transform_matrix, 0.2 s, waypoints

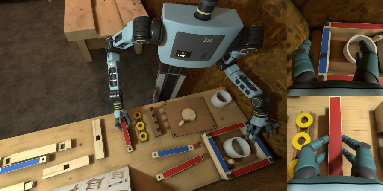R 364 -322 45, 61 25 -75, 38 -93 0, 25, tips 19 -20 131, 19 21 131, -19 21 131, -19 -20 131. L 378 480 155, 65 28 -71, 39 -92 0, 112, tips 19 66 131, 19 -66 131, -19 -66 131, -19 66 131. Base. Camera 615 -203 906, -50 -1 -86, -8 100 4
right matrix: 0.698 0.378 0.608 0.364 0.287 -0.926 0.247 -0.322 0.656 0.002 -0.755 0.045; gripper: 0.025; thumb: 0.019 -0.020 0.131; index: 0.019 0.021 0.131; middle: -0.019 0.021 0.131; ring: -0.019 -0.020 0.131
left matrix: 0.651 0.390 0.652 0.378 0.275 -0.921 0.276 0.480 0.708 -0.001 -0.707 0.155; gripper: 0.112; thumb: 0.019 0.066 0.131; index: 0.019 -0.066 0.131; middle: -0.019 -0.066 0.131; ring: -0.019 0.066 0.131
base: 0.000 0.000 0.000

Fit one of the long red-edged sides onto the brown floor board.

right matrix: 0.699 0.377 0.608 0.364 0.288 -0.926 0.244 -0.322 0.655 0.004 -0.755 0.076; gripper: 0.011; thumb: 0.019 -0.010 0.127; index: 0.019 0.005 0.125; middle: -0.019 0.005 0.125; ring: -0.019 -0.005 0.126
left matrix: 0.656 0.378 0.654 0.379 0.273 -0.926 0.261 0.480 0.704 0.007 -0.710 0.154
